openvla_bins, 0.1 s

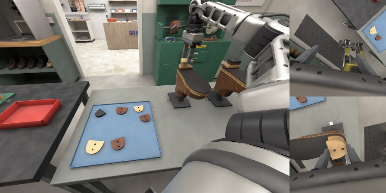R 221 -202 553, 0 77 64, -12 -63 77, 49. L -423 80 -20, 0 77 64, 79 -39 47, 110. Base. Head -38 40. Camera 1247, 0 -77 -64

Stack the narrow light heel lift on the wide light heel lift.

128 131 131 128 128 128 91 128 128 128 128 128 128 255 128 128 128 128 128
